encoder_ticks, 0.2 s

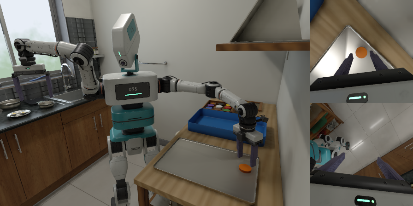R joints 136 -4 65 107 38 97 64, 138 -507 359, 0 0 -100, 0 -100 0, 128. L joints 90 45 -93 53 -95 88 -78, 581 460 64, 0 12 -99, 100 9 1, 67. Torso joints 333. Base. Camera 1190 -136 614, -92 23 -32, 26 97 -3
3597,1999,2791,3262,2476,3148,2771,128,3070,2563,984,2645,970,3051,1165,67,333,0,0,2048

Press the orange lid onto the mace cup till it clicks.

3597,1999,2791,3262,2476,3148,2771,128,3070,2561,984,2640,970,3051,1162,67,333,0,0,2048
